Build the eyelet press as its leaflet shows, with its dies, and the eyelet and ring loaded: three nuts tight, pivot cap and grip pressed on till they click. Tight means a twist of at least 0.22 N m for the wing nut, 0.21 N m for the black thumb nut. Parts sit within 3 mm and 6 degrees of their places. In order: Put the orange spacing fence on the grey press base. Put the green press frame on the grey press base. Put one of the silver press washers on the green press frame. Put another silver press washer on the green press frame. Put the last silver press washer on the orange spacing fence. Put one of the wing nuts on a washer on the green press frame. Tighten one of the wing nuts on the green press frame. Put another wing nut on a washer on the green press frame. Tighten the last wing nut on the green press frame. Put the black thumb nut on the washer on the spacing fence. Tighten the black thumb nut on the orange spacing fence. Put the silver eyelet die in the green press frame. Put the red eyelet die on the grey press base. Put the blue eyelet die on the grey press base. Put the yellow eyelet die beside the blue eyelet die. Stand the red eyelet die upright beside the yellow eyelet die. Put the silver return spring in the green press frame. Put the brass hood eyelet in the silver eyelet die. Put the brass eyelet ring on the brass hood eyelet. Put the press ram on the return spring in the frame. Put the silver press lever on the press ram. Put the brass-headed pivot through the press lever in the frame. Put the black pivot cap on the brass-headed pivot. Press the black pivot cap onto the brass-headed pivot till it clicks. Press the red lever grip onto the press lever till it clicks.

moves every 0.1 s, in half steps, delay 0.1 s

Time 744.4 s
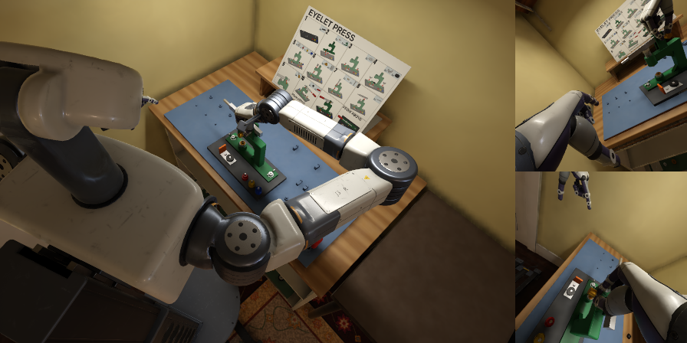C559 R495687396497600499435498576000t515538624i516556626m506545563r489542556l478542551e571627322 L409686411523594525437534431071t515512623i515395623m506456574r490459566l478460559e322666329

hold
hold
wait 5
R506500504
R510500509
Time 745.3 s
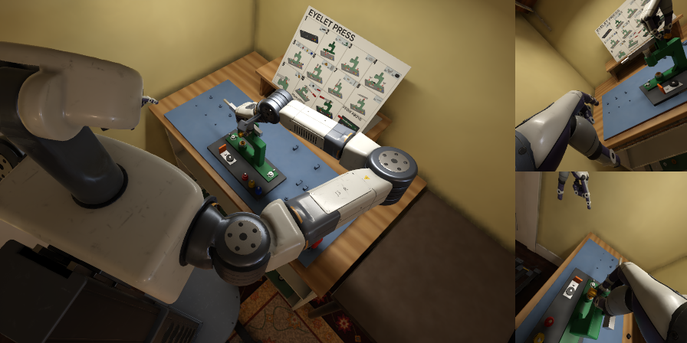C559 R495687396497600499435498576000t515538624i516556626m506545563r489542556l478542551e571627322 L409686411523594525437534431071t515512623i515395623m506456574r490459566l478460559e322666329

R514500512
R514500512
R513500510
R510500509
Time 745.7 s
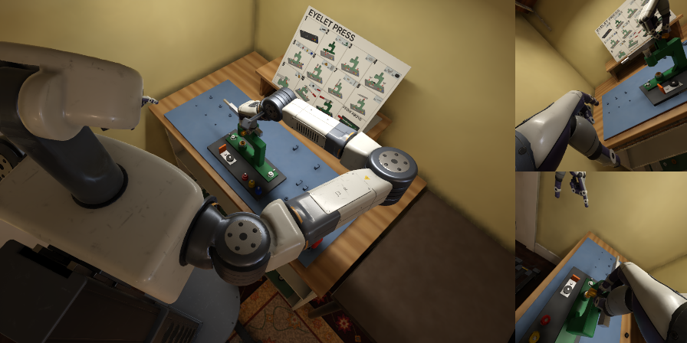C559 R498687398497600499435498576000t515538624i516556626m506545563r489542556l478542551e571627321 L409686411523594525437534431071t515512623i515395623m506456574r490459566l478460559e322666329

hold
hold
hold
hold
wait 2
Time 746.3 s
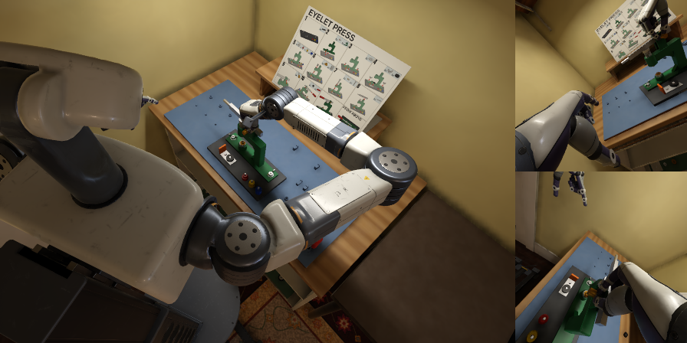C559 R499687399497600499435498576000t515538624i516556626m506545563r489542556l478542551e571627322 L409686411523594525437534431071t515512623i515395623m506456574r490459566l478460559e322666329

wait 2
Rt501507498i501492498r500501500
Rt500502499i500497499r500501500
Rt500499500i500501500r500499500
Rt500497500i500503500r500499500
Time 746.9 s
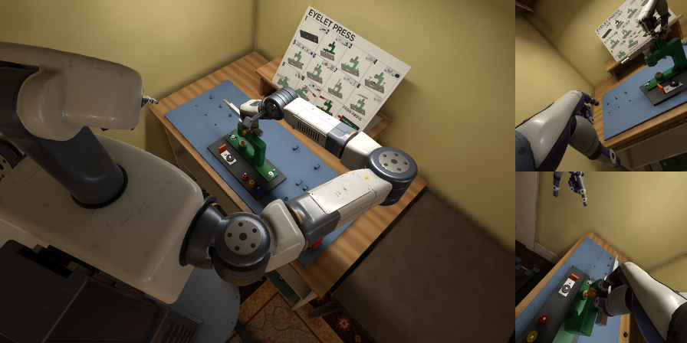C559 R499687399497600499435498576000t515538624i516557626m506545563r490543556l478542551e571627322 L409686411523594525437534431071t515512623i515395623m506456574r490459566l478460559e322666329

Rt500495500i500505500
Rt499486500i499512499m500499505r500499504l501498504
Rt499485499i499510499m500499504l500499503
Rt499488499i499506500m500499508r500499507l501498506
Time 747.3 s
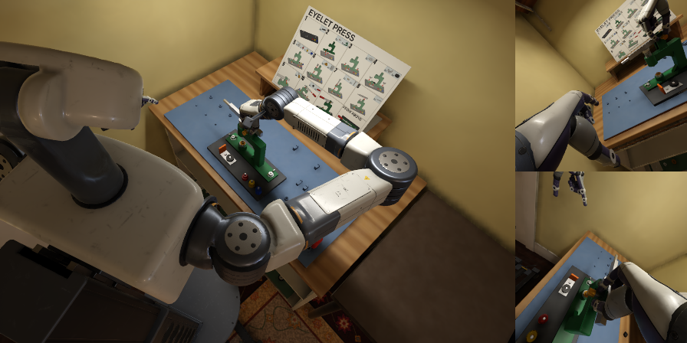C559 R499687399497600499435498576010t515529625i516565625m506544565r490541558l478541553e571627321 L409686411523594525437534431071t515512623i515395623m506456574r490459566l478460559e322666329

R500500500t500498500m500500504
Rm500501504r500500504l500500503
R499500498t500503501m500500502l500500502
R492500492t500502500m500500502r500500502l500500502
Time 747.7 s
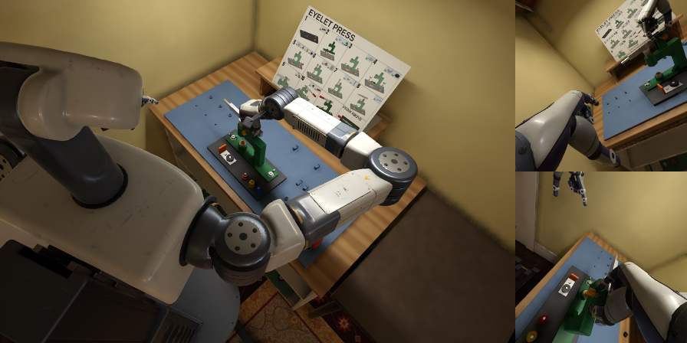C559 R499687399497600499435498576018t515524624i515569626m506544571r490541564l478540557e571627321 L409686411523594525437534431071t515512623i515395623m506456574r490459566l478460559e322666329

R486502487m500500502
R483502486m500500502
R484502487
R490500491m500500502
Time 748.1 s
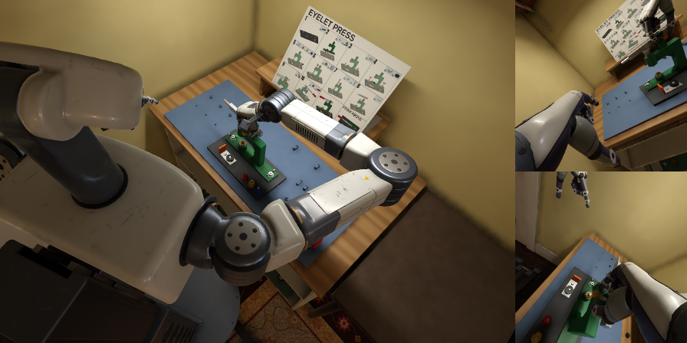C559 R497687397497600499435498576016t515525624i515569626m506544573r490540566l478539559e571627321 L409686411523594525437534431071t515512623i515395623m506456574r490459566l478460559e322666329

Rm500500501
hold
R500500500
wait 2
Rt500505500i500494500
hold
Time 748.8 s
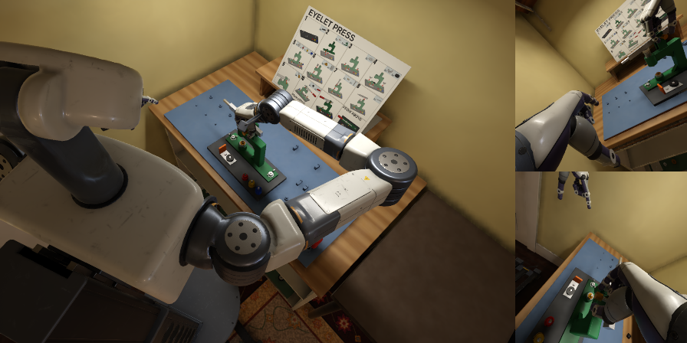C559 R495687396497600499435498576016t515525624i515569626m506544574r490540566l478539559e571627321 L409686411523594525437534431071t515512623i515395623m506456574r490459566l478460559e322666329

Ri500493500
Rt500504500i501493500
Rt500504500i501493500
Ri501493499
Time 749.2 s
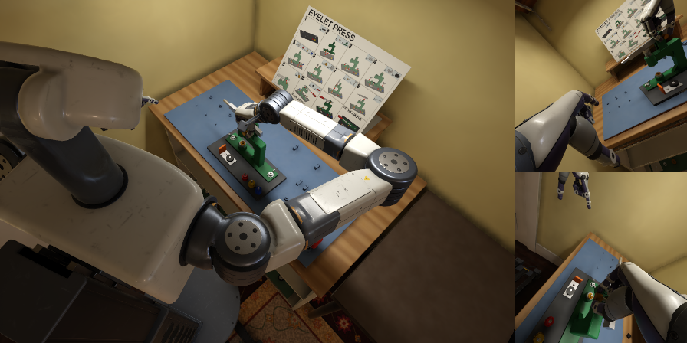C559 R495687396497600499435498576007t515530624i515561626m506544574r490540566l478539559e571627321 L409686411523594525437534431071t515512623i515395623m506456574r490459566l478460559e322666329

Rt500502500i500496499
Rt501507498i502491497m500500498r500500499l501500499
Rt501513496i502487495m500500497r500500497l501500497
Rt502515495i503485494m500500497
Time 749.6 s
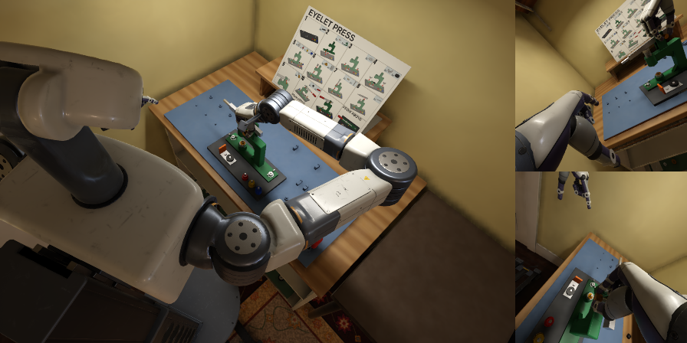C559 R495687396497600499435498576004t515531625i516558626m506544573r490541565l479539559e571627321 L409686411523594525437534431071t515512623i515395623m506456574r490459566l478460559e322666329

R501500502t501515495i502484494m500500497r500500497
R504500505m500500497r500500497l501501498e499494503
R510500509m500500497l501501498e499492503
R514498512m500500497r500500497l500500498
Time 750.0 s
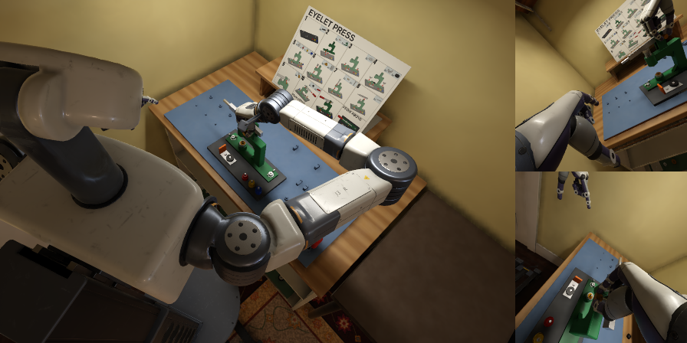C559 R496687396497600499435499576003t515532624i516558626m507544569r490540561l479540555e571627322 L409686411523594525437534431071t515512623i515395623m506456574r490459566l478460559e322666329

R516498513m500500497l500500498
R515500509m500500497r500501497l500500498
R512500508
Rm500500497r500501498l500501498
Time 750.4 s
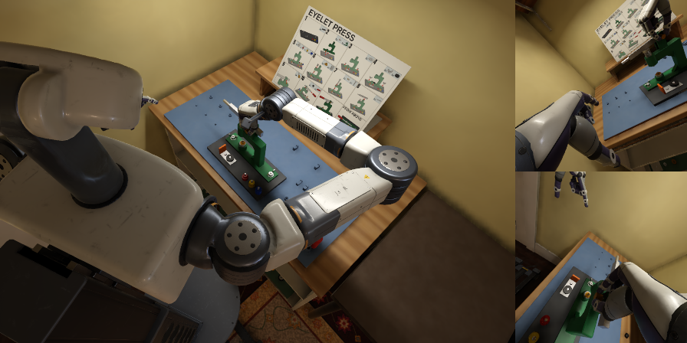C559 R498687399497600499434498576003t516533624i516558626m507544566r490541558l479540553e571626322 L409686411523594525437534431071t515512623i515395623m506456574r490459566l478460559e322667329

hold
hold
Rm500501499r500501499l500501499
hold
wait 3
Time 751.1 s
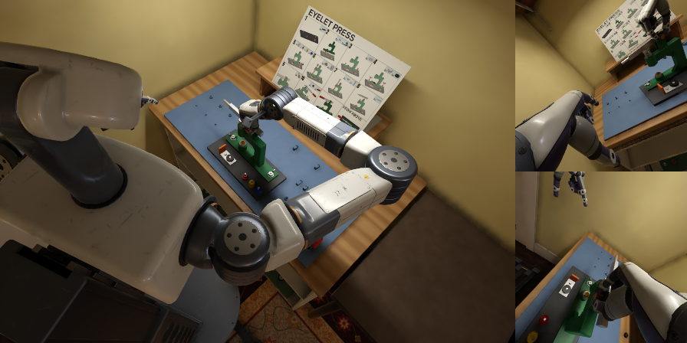C559 R498687399497600499435498576004t516533624i516558626m507545563r490542556l478542551e571626322 L409686411523594525437534431071t515512623i515395623m506456574r490459566l478460559e322667329

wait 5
Rt500507498i502491497
Rt500501500i500499500
Rt500498500i500502500
Rt500496500i499504500
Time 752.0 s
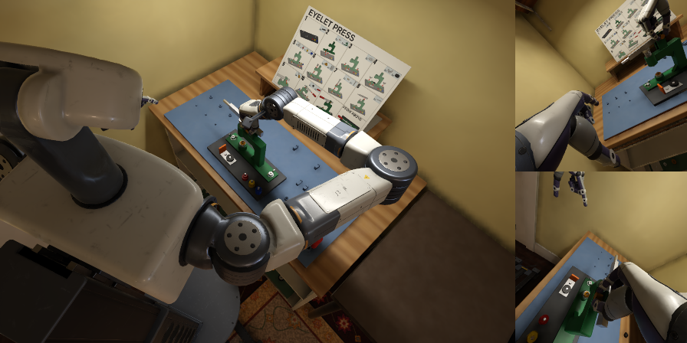C559 R498687399497600499435498576005t516532624i516560626m507545563r490542556l478542551e571626322 L409686411523594525437534431071t515512623i515395623m506456574r490459566l478460559e322667329

Rt500491500i499510499m500500502r500499502l500499501
R500498500t499493500i499510499m500498504r500500504l500498504
R500498500t500497500i500506499m500497505r500499503l501497504
Ri500501500m500500505r500499506l501499505
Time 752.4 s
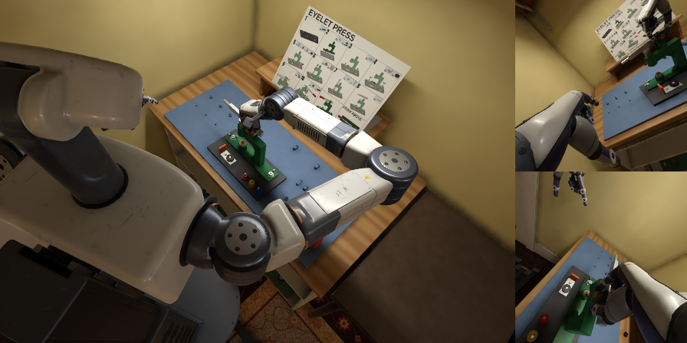C559 R499687399497600499435499576016t515525624i515568625m507545565r490541558l478541552e571626322 L410686411523594525437534431071t515512623i515395623m506456574r490459566l478460559e322667329

R500494500t500501500m499500506
R500480500i500499500m499501506r500499504l500500503
R500460500i500499500m500500502
R499438498m500500502r500500502l500500502
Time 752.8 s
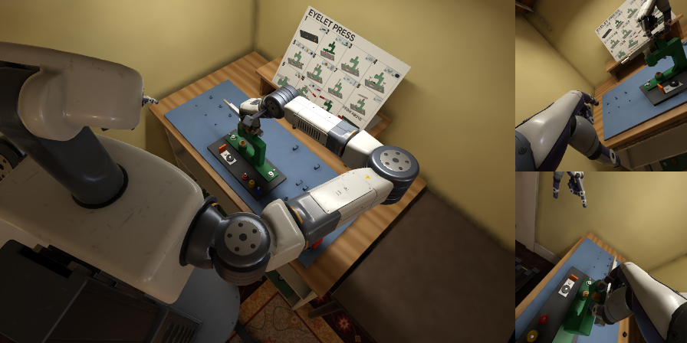C559 R499684399497600499435498576016t515526624i515569625m506543573r490540564l478539558e571626321 L410686411523594525437534431071t515512623i515395623m506456574r490459566l478460559e322667329

R490432487i500499500
R473438468
R487462475
R536482517e505490491 Le501500502
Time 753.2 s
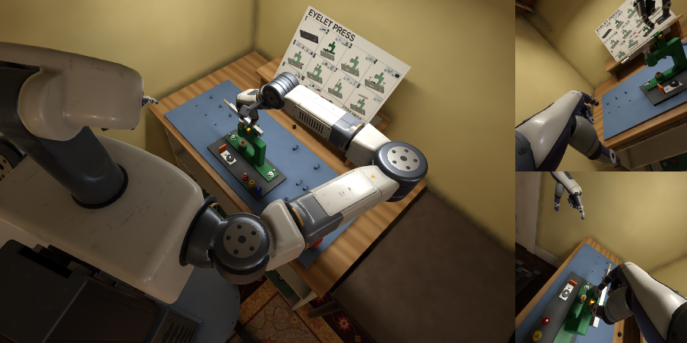C559 R497673396497600500435498576015t515526624i515569625m506543574r490540566l478539559e572621320 L409686411523594525437534431071t515512623i515395623m506456574r490459566l478460559e322667329

R586500559e500500496
R607510578
R609522578499508503500
R603538569498522505500
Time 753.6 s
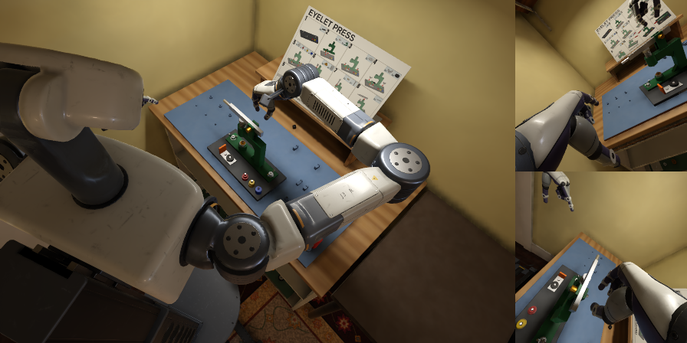C559 R511672406497600499435498576015t515526624i515569625m506543574r490540566l478539559e573620319 L410686411523594525437534431071t515512623i515395623m506456574r490459566l478460559e322667329

R594554558494540507500
R578564545493556509500e499518498
R564570534495568513500e501512497
R552568526495574515500
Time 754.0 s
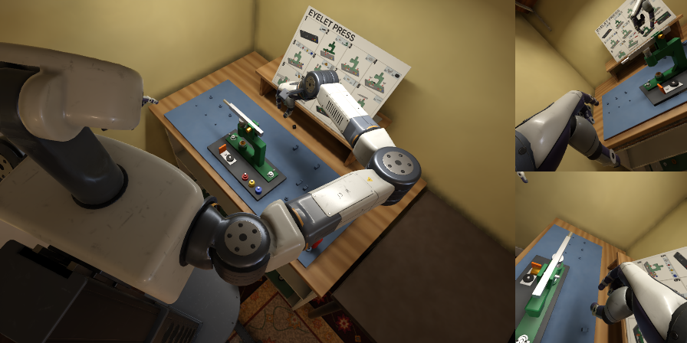C559 R528682417490599497460499591015t515526624i515569625m506543574r490540566l478539559e572626321 L410686411523594525437534431071t515512623i515395623m506456574r490459566l478460559e322667329

R542566517498574516500
R536566513500574515500
R532568508503574516500
R529566507503574516500
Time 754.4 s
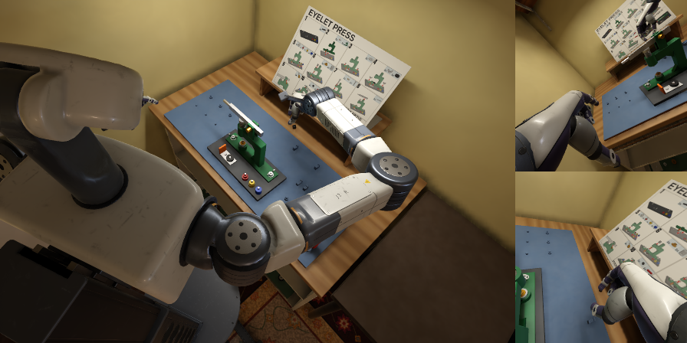C559 R537696421479598502509499600015t515526624i515569625m506543574r490540566l478539559e572629320 L409686411523594525437534431071t515512623i515395623m506456574r490459566l478460559e322667329

R527566506506572515500
R525566507508572514500
R523566508510572513500e482562503
R524568510512574512500e474564511
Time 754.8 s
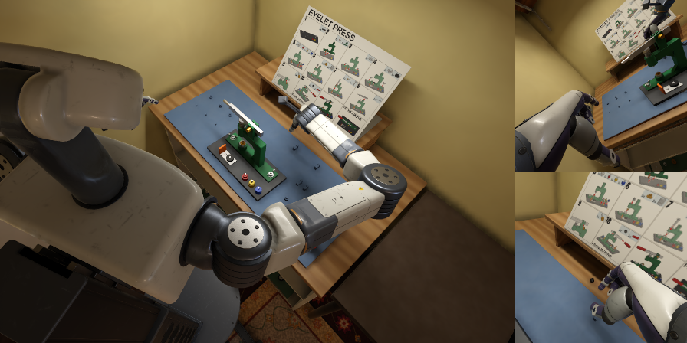C559 R542708423473595518555500584015t515526624i515569625m506543574r490540566l478539559e571638319 L409686411523594525437534431071t515512623i515395623m506456574r490459566l478460559e322667329

R521570515514574512500e465568519
R520574517513574510500e454572526
R520576526515572509500e440572543
R516576539516570506500
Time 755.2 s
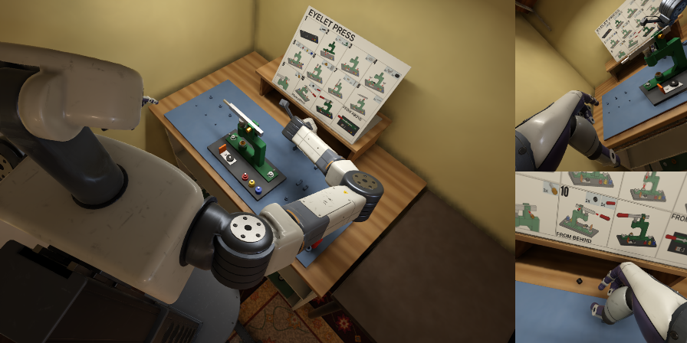C559 R547722427480590537588500547015t515526624i515569625m506543574r490540566l478539559e564651322 L410686411523594525437534431071t515512623i515395623m506456574r490459566l478460559e322667329

R512570549514562503500
R505554552511546500500
R498532542506528499500
R497514523
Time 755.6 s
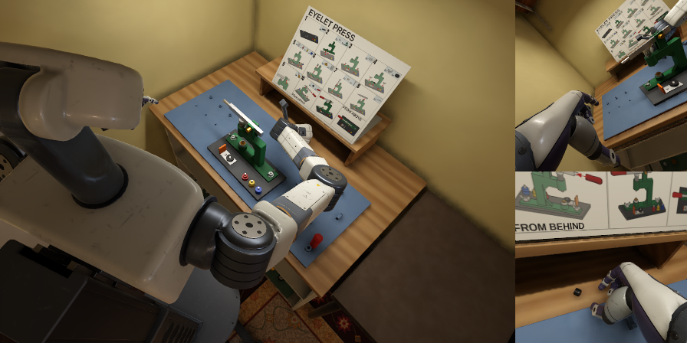C559 R550734436494586550599500512015t515526624i515569625m506543574r490540566l478539559e548663333 L409686411523594525437534431071t515512623i515395623m506456574r490459566l478460559e322667329

R499504507502504499500
Rt500499501
hold
hold
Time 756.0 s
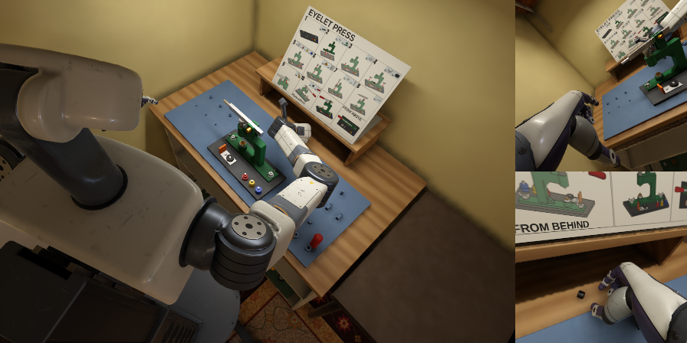C559 R550735438496586552600500508016t515525624i515569625m506543574r490540566l478539559e544664336 L409686410523594525437534431071t515512623i515395623m506456574r490459566l478460559e322667329

R496504502
hold
hold
Rt500499500
hold
hold
hold
Rt500498500
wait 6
Rt499499500
hold
hold
hold
hold
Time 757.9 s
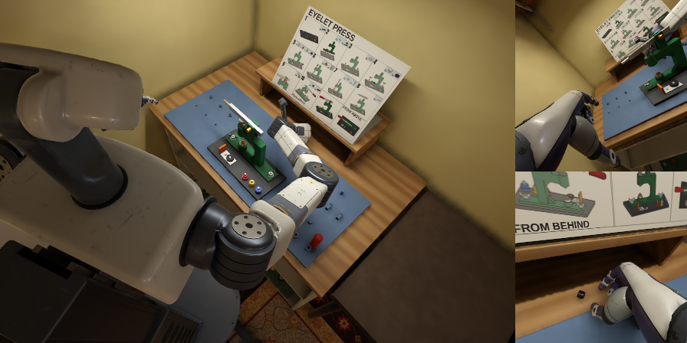C559 R550735438496586552600500508015t515525624i515569625m506543574r490540566l478539559e544664336 L409686411523594525437534431071t515512623i515395623m506456574r490459566l478460559e322667329

hold
hold
hold
Rt499498501
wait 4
R494510516498502501500t499500500i500497500
R490516528498506501500t500504499i500496499
R489522540t502510498i501491498m500501498r500500498l501500498
R492524543t503514497i502487497m500500497r500500497
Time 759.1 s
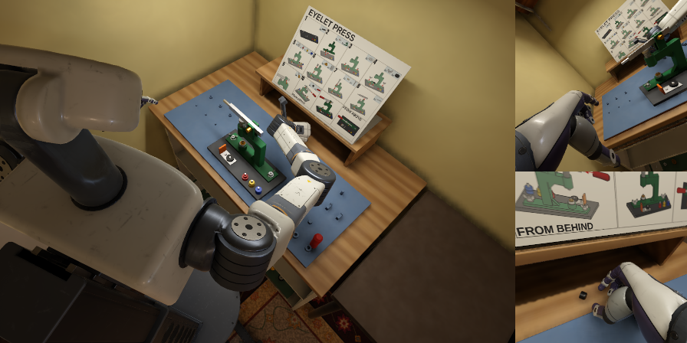C559 R549735440496586551600500506013t514527624i515567625m506543574r490540566l478539559e540665338 L409686410523594525437534431071t515512623i515395623m506456574r490459566l478460559e322667329

R497512534t501512497i501489497m500500497l501500497
R496504521t499493502i499506502m500500502r500500502l500500502
R499502509t498486503m500500502r500500502l500500502
Rt498483504m500500502
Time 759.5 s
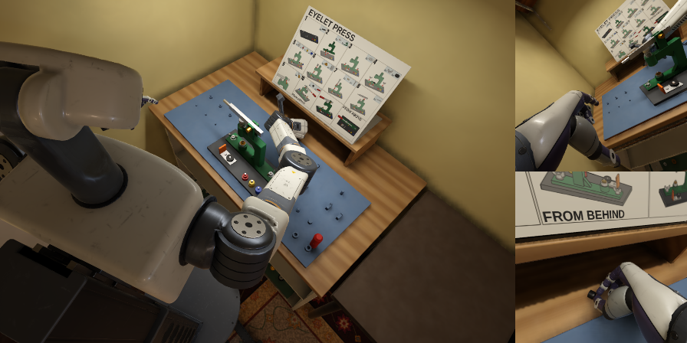C559 R548739446497586551600500505000t516540621i517555622m506543571r490540563l479539557e530665345 L409686411523594525437534431071t515512623i515395623m506456574r490459566l478460559e322667329

Rt498487502i499506501m500500501r500500501l500500501
Rt498490501i499506500m500500501
Rt498491501i499505500
hold
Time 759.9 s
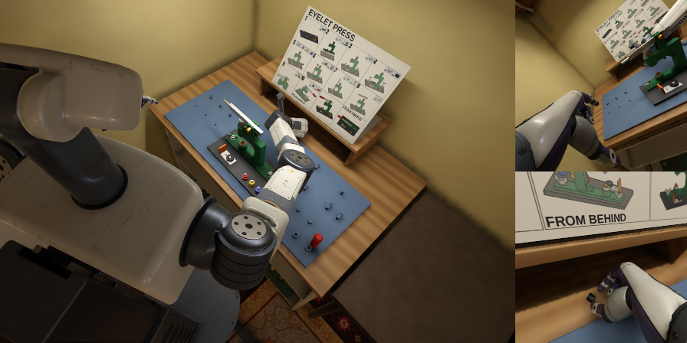C559 R548738447497586551600500505013t516527624i515565625m506543574r490540566l479539559e529664345 L409686411523594525437534431071t515512623i515395623m506456574r490459566l478460559e322667329

Rt497495501i499503501
Rt498505499i500497499r500500499
Rt499512497i501490498m500500497r500500497l500500497
Rt500517495i502486496
Rt500515496m500500497r500500497l501500497
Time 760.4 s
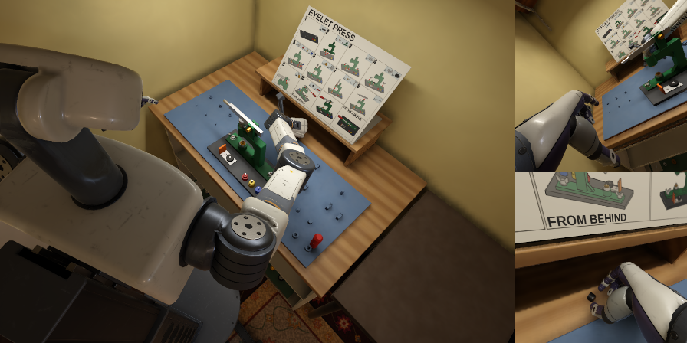C559 R548738447497586551600500505015t516525625i515567625m506543574r490540566l479539559e529664345 L409686411523594525437534431071t515512623i515395623m506456574r490459566l478460559e322667329

Rt498493502i499507502m500500502r500500502l500500502
Rt498486504l500500502
Rt497483504i498510503
Rt497486503i499507502m500500501l500500501
